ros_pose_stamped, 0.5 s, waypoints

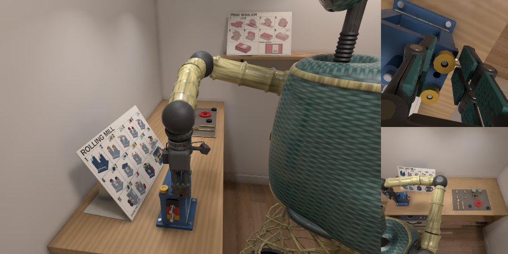R 361 358 169, 0 0 -100, -51 86 0, 32. Base. Camera 43 771 624, 51 -74 -44, -83 -56 -1
pose: {position: {x: 0.3612, y: 0.3580, z: 0.1686}, orientation: {x: 0.265, y: -0.964, z: 0.000, w: 0.002}}
gripper: {position: 0.0320}
base: {forward: 0.0000, left: 0.0000, turn_left: 0.000}

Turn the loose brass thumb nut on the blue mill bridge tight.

pose: {position: {x: 0.3614, y: 0.3582, z: 0.1683}, orientation: {x: 0.249, y: -0.968, z: 0.000, w: 0.002}}
gripper: {position: 0.0120}
